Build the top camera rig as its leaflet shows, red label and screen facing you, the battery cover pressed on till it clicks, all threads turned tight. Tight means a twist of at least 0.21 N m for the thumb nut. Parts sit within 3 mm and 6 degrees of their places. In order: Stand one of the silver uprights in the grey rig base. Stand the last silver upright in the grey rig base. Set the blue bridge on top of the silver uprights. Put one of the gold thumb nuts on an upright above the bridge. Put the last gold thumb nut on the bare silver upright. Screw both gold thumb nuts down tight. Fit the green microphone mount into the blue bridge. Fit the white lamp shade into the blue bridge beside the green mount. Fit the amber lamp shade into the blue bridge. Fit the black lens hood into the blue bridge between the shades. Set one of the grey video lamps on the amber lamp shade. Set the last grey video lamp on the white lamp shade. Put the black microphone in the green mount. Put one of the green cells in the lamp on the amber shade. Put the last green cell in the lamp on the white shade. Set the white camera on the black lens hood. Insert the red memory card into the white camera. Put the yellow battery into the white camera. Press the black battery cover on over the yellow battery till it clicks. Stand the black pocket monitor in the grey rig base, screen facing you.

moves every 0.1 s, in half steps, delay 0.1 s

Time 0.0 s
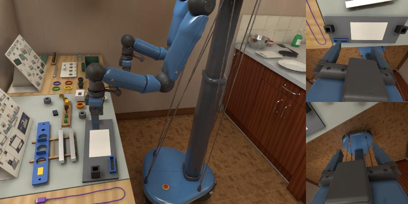C531 R473653567500600500497500600094e539619606 L453653459500600500497500600094e523614491

hold
R491506505497502504500
R474514514491504509500
R461532523486504514500
R456550532482506518500
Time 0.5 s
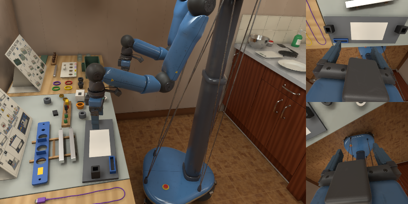C531 R468656570494600494499506600094e541620608 L453653458500600500497500600094e523614490

R462554537482508518500
R473546538484508518500
R488526530487504512500
R503502520492500503500
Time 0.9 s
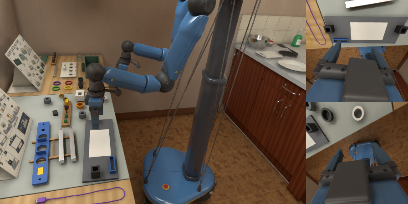C531 R462666577482597482502518598094e548620611 L453653459500600500497500600094e523614491

R507492509496498501500
hold
R502498502
hold
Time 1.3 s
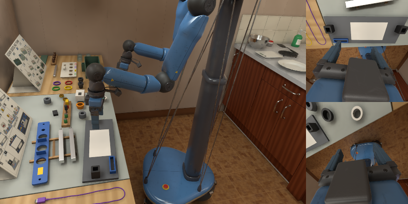C531 R463665578482596480501520598094e549620612 L453653459500600500497500600094e523614490

R500500500
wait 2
B504503500
B509507499
B515512499
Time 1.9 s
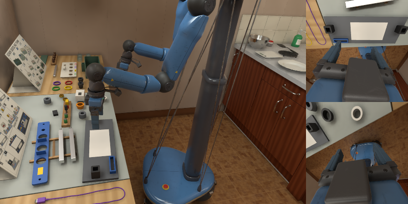C531 R462665578482596480501520598094e548620610 L452653458500600500497500600094e521614489

B521516499
B527520498
B530523497
B532526497
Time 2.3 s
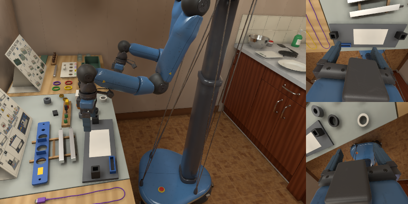C531 R452665570482596481502520598094e537620602 L441653451500600500497500600094e510614481

B534527498
B536527498
B536527497
B534527497
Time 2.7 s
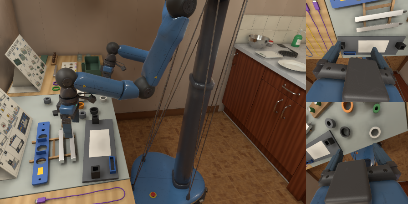C531 R438665559482596481502520598094e522620589 L426653439500600500498500600094e494614469

B531525498
B528521498
L504496501 B524518498
R504498503500500500500 B519515499
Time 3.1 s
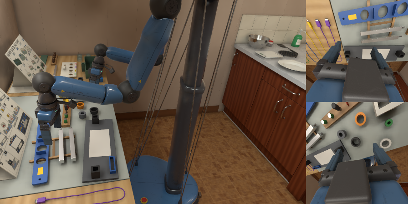C531 R424665549482597481503520598094e510620579 L411653429500600500499500600094e481614459

B513510499
B507505499
hold
hold
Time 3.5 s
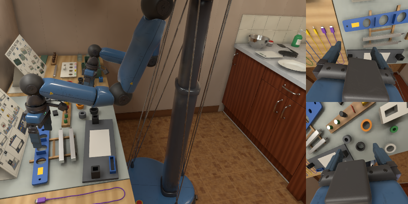C531 R419665545482597481504520598094e507620577 L406653426500600500499500600094e478614456

hold
hold
hold
hold
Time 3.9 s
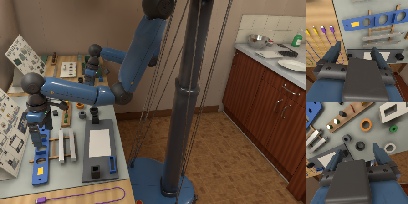C531 R420665546482597481503520598094e507620577 L407653426500600500499500600094e478614456

L498512512496488503500
L498522529493474507500
L499526536491468507500
L498528534489466508460
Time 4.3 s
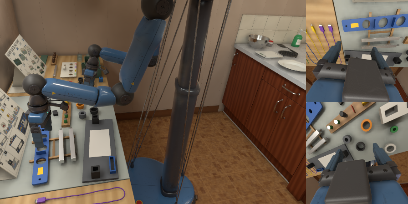C531 R419665545482597481503520598094e507620577 L406656430497600496486503599094e481616460

L498530533489466508460
L498530531491466507460
L498530529491464507500
L498530529491464507500
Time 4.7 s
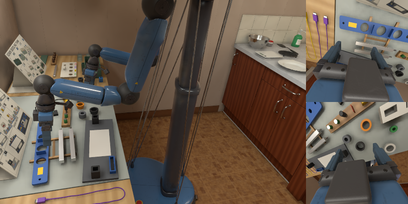C531 R420665545482597481503520598094e507620577 L406663437494599487460510591087e486617464

L498528529491466507460
L500528528491466505472
L499528526491466507500
L499526524491466507500
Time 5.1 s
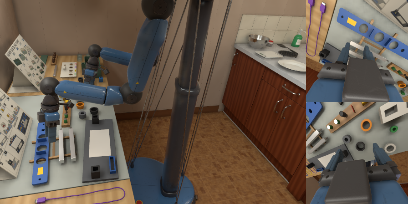C531 R420665545482597481503520598094e507620577 L405669443495597478437514576037e488618466

L499524522491464507500
L499522522491464507500
L499520520491466507500
L501518520491466507500
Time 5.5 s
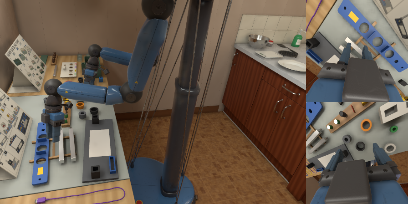C531 R420665545482597481503520598094e507620577 L405675448496595470418515556037e487618468

L503516520491464507500
L502514518491464507500
L502510516491466507500
L502508516493466507500
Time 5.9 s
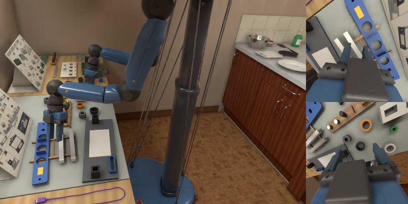C531 R420665545482597481503520598094e507620577 L405678452501593462406513531037e484617470

L504508514493464509500
L504506514491464507500
L504504514491466507500
L504504514493466507500
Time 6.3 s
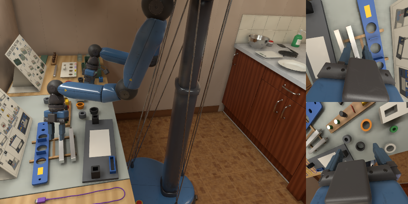C531 R420665545482597481503520598094e507620577 L406680455506590457400509503037e480616472

L504508512493466507500
L503508510491466507500
L503510508493470505500
L503514508495476505500
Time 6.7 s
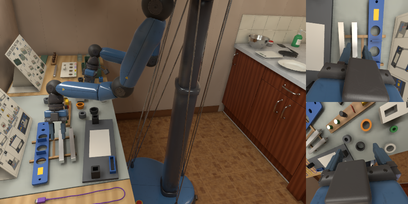C531 R420665545482597481503520598094e507620577 L407682458513588454403503477037e476614473

L503518506496484503500
L502520502498490502500
L500514500
hold
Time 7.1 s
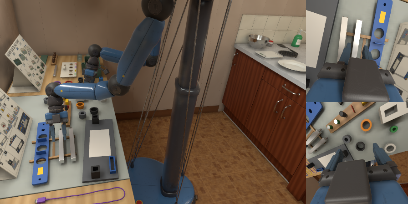C531 R420665545482597481503520598094e507620577 L407686458517587453406500466037e473613474

hold
hold
hold
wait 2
L502520502498500498500
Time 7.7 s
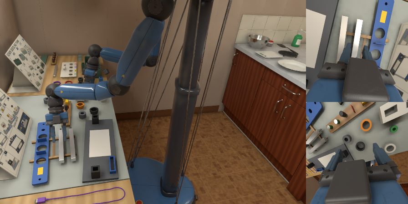C531 R420665545482597481503520598094e507620577 L407686458516587453406500467037e473614474

L504540503
L504544503
L500536502
L500522500
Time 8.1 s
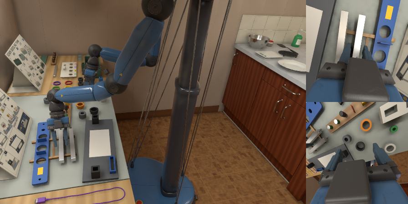C531 R420665545482597481503520598094e507620577 L408695459517586452406500467037e470612475

hold
hold
L500498500500500500462
hold
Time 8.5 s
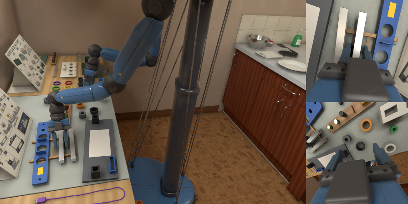C531 R420665545482597481503520598094e507620577 L408696459517586452406500467037e469612475

hold
hold
hold
hold
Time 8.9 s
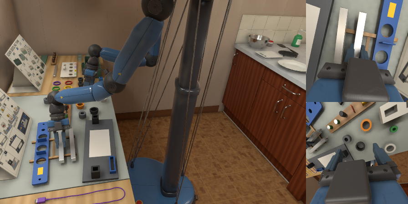C531 R420665545482597481503520598094e507620577 L408696459517586452406500467019e469612475

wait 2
R512502531497496496500 L504470497502502498500
R520504562495494495500 L509442493501506496500
R515512587496496497500 L522440481502516488500
R507520600498500500500 L532450470503524479500
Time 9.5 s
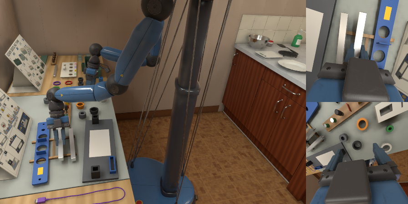C531 R422666554485596478501522598094e510620577 L409688458517586453405503470019e475614473

R500520607501502504500 L536462465503528475500
R494516608503504506500 L536472465505528473500
R494514610505506505500 L536480467505528473500
R498510611507508505500 L534482469505528475500
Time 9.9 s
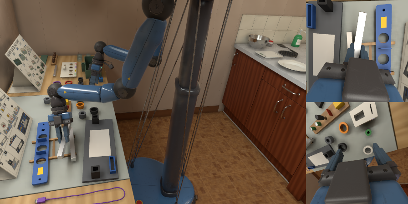C531 R422670578482596478502523597094e510620575 L416680450523585452403522492019e482617471

R504506610509508505500 L537484471505528475500
R511504612511508505500 L537486473507528475500
R514502611511508505500 L537486473507526473500
R518500611513508504500 L535488473507526473500
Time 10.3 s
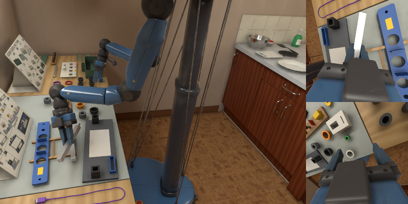C531 R422671599478596483507518598094e508620575 L423678445527583451408537511019e486618470

R524500606512510502500 L533490476507528475500
R527498597512508502500 L531490476507526475500
R524496578510506501500 L531490478507526473500
R521498556508506499500 L530490480507526473500
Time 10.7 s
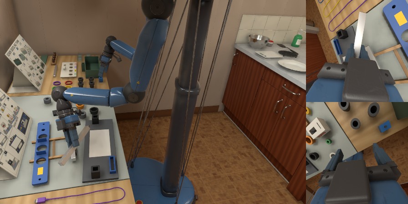C531 R428671624474596493512510599094e505620577 L432675439534579449423555534019e491619469

R512498531 L530490480507526475500
L528490482507526475500
L524490483507526473500
L522492483505526473500
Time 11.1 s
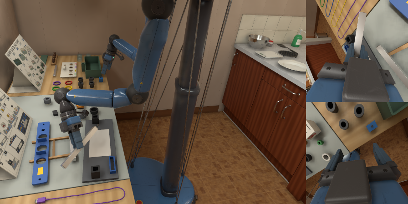C531 R430671629474597496515508599094e504620578 L438673434538575446444566551019e495619468

L520492483505528473500
L516492486505528473500
L513492488505526475500
L513492488503528475500
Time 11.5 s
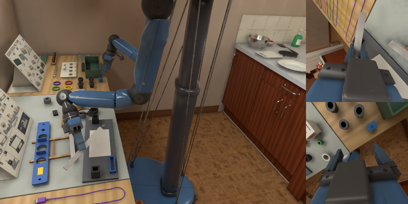C531 R430671629474597496515508599094e504620578 L442671431541569440470572563019e497620468

L511492489503528475500
L509492491505528475500
L507490491505528475500
L507490491505528475500
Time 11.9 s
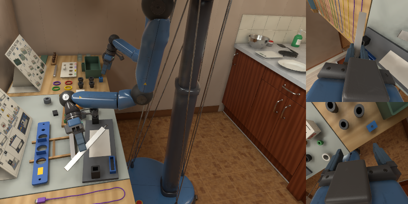C531 R430671629474597496515508599094e504620578 L444670429540563434499573569019e500620469

L507490491505528475500
L509490491505528475500
L509488493505528475500
L509488493507528475500
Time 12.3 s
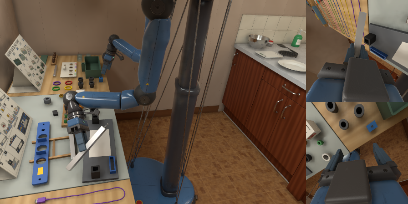C531 R430671629474597496515508599094e504620578 L446668427537559428527567569019e504620469

L509488493507526475500
L509486493507526475500
R500500500 L511486492507526473500
L511486492505526473500
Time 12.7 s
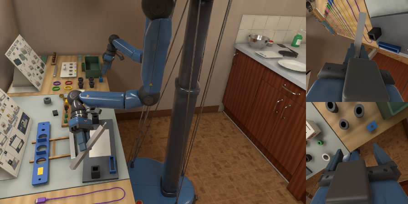C531 R430671629474597496515508599094e504620578 L448665425533557424553555564019e508620469

L511484492505526475500
L513484492507526475500
L513484492507526473500
L513486494505526473500
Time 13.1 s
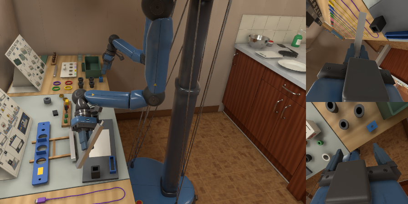C531 R430671629474597496515508599094e504620578 L450662423528554421575540553019e514620469

L511486494505526473500
L513486492504526471500
L513486492504526471500
L515490494505524473500
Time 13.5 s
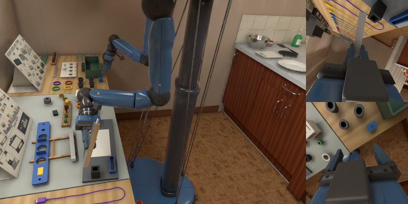C531 R430671629474597496515508599094e504620578 L453659422523552418590520538019e520619468

L511494494503520477500
L510498497501518480500
L508508497502514486500
L506514497501508490500
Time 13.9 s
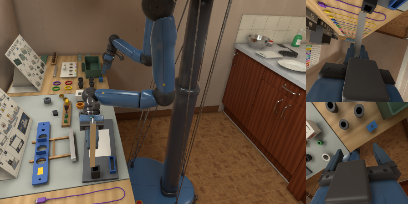C531 R430671629474597496515508599094e504620578 L455658421519551416597503524019e524619468

L504510499
L500504500500502500500
L500500500
hold
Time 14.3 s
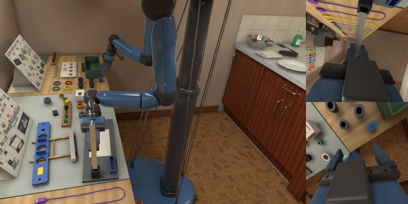C531 R430671629474597496515508599094e504620578 L456660420518550415598500521019e524618468

hold
hold
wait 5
L500502502
L501506504502500498500
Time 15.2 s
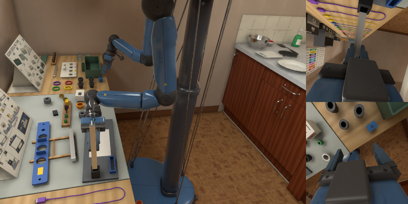C531 R430671629474597496515508599094e504620578 L456660421518550416598500521019e524618468

L501510504
L500510502
L502512500
L502512500
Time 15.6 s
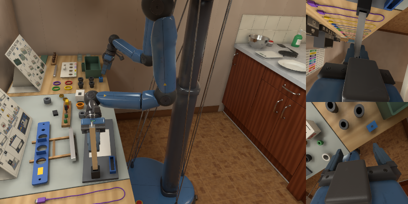C531 R430671629474597496515508599094e504620578 L456662421518551416598499521019e524619468

hold
L500502500
hold
hold
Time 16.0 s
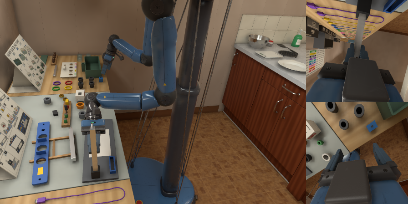C531 R430671629474597496515508599094e504620578 L456664421518551416598499521019e524619468

L500512500
L500524500
L500528500
L500528502
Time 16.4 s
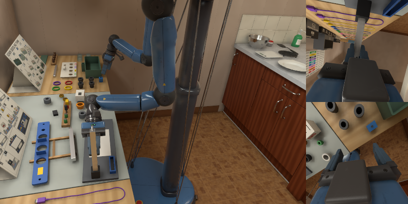C531 R430671629474597496515508599094e504620578 L456668421519551416598499521019e523619468

L500524502
L500518500
L500510500
hold
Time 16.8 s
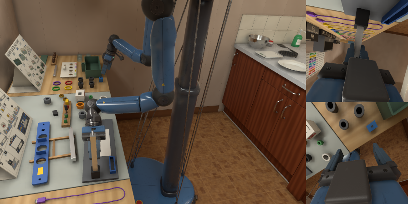C531 R430671629474597496515508599094e504620578 L456672421519551416598499521019e522619468

hold
L500500500500500500518
hold
hold
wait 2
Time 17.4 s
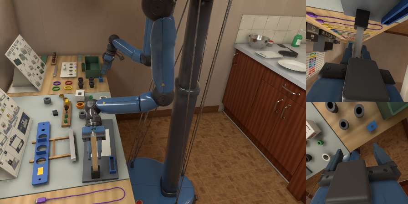C531 R430671629474597496515508599094e504620578 L456673421519551416598499521037e522619468

hold
hold
hold
hold
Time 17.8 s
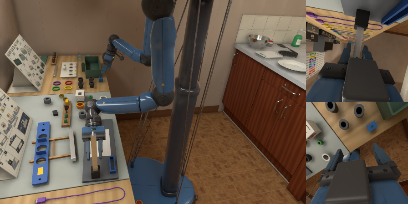C531 R430671629474597496515508599094e504620578 L456673421519551416598499521037e522619468

L495482525
L490466548500498502500
L486460544500492512500
L486462530501486520500
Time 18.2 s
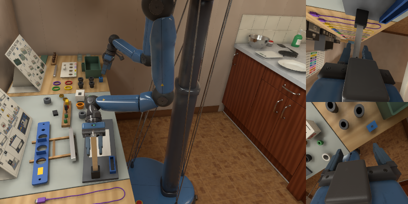C531 R430671629474597496515508599094e504620578 L455668427519551416598501522037e521619467

L484478520501480526500
L482496516500478528500
L482506514500476528500
L482508516500476528500
